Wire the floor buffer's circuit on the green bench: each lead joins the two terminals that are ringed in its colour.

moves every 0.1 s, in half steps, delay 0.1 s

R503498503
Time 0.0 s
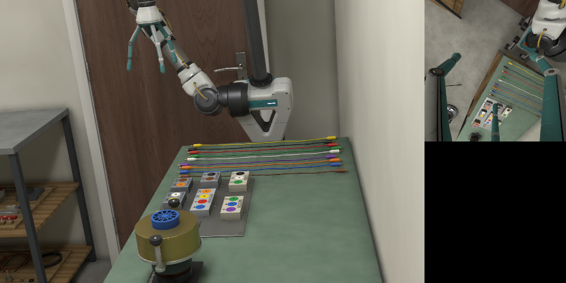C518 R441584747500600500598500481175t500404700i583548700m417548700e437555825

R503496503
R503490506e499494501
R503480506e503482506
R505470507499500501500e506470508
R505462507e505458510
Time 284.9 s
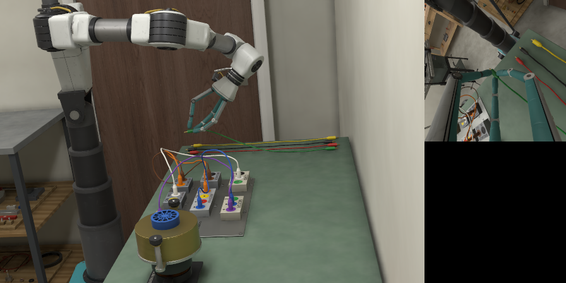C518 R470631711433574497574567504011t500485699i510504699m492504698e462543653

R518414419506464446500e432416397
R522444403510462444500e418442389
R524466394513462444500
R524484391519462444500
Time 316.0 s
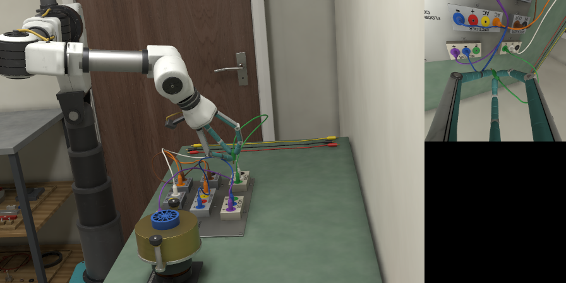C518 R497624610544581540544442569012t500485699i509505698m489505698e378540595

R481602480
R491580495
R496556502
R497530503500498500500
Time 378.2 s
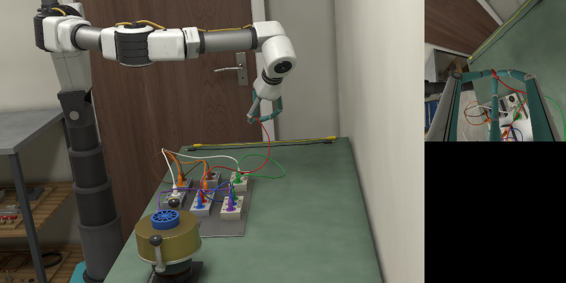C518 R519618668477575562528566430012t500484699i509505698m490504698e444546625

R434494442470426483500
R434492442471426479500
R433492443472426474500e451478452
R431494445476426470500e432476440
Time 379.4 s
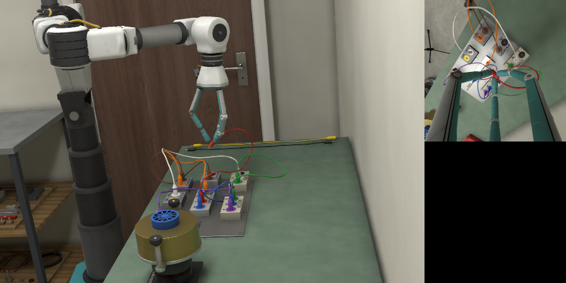C518 R486618631495600496600505506012t500484699i509505698m490504698e404540599

R413498423512436454500
R412498419515440454500
R409498410519446455500e291500520
R406502405522452455500e310508537
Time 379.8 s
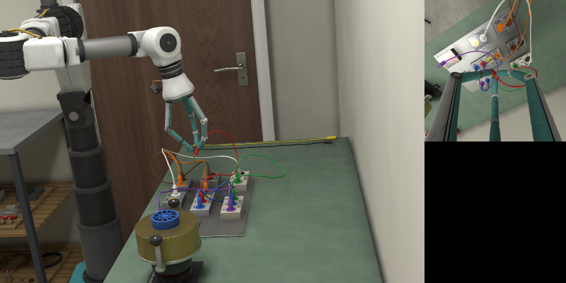C518 R474618619522597505588478542012t500484699i509505698m490504698e368540595

R400506396525468455500e331520548
R397518394525482455500e352534554
R403548402524492459500
R416580420521496465500
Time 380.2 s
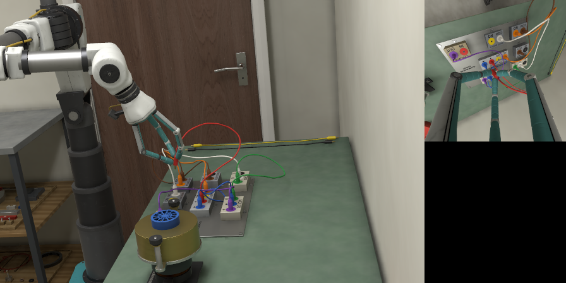C518 R459619603543587525569451553012t500484699i509505698m490504698e338542602

R444602448515496475500
R469604472508498486500
R490584491501498493500e514532497
R496560499
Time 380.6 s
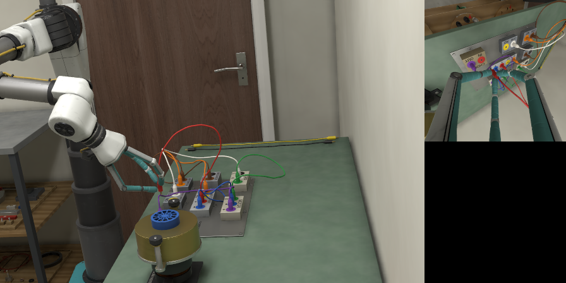C518 R449633592556575535558434549012t500484699i509505698m490504698e329550607

R500534503
hold
hold
hold
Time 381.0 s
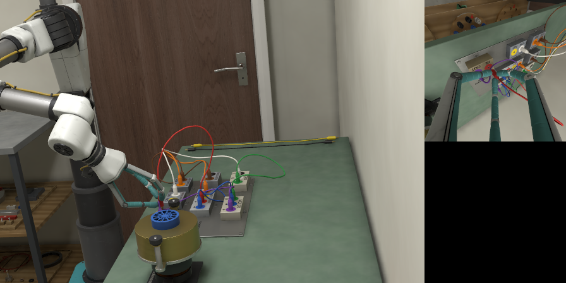C518 R448641592557575535557434549012t500485699i509505698m490505698e330552606

hold
hold
hold
hold
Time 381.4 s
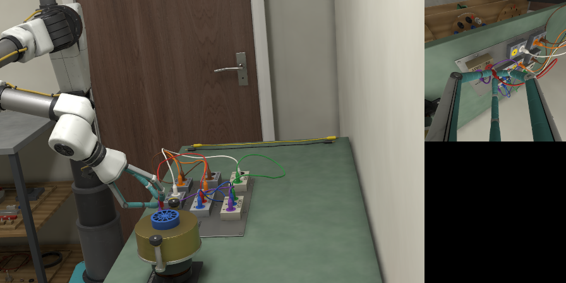C518 R448641592557575535557434549012t500485699i509505698m491505698e330552606

hold
R503498503
hold
hold
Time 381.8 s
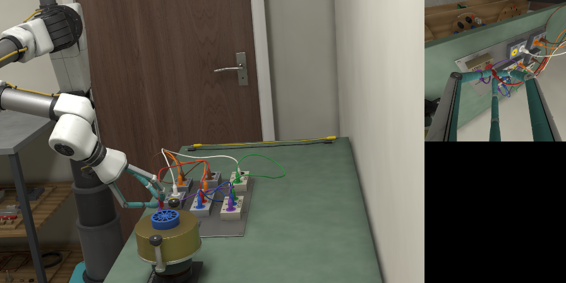C518 R449641592557575535557434549012t500485699i509505698m491505698e330552606

hold
hold
R500472503
R500442503
R500406503
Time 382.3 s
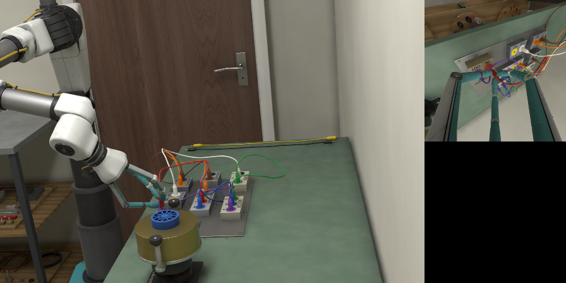C518 R449641592557575535557434549012t500484699i509505698m491505698e330552606

R496388504501500501500
R482396502e474492514
R469428501
R472496501
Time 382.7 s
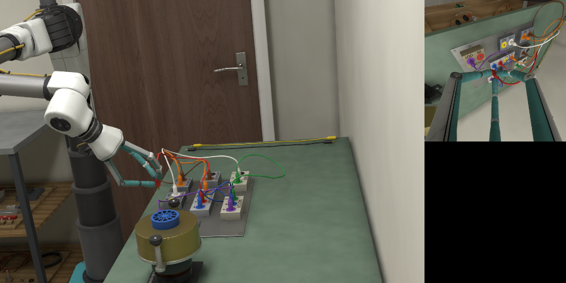C518 R448625592556575535557434549012t500484700i509505698m491505698e326549608

R485560502
R503600503503500500500
R516606501
R523582499e544522478
